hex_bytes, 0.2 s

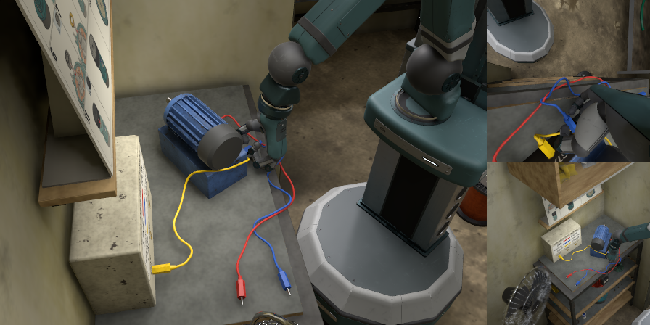R 4 742 702, -67 70 27, 47 67 -57, 14, tips 17 26 106, 17 67 108, 7 43 74. Base. Camera 781, 0 74 67, 100 0 0

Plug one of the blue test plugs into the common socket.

800800800800800800DEA8008238008007E1800800800800800800800
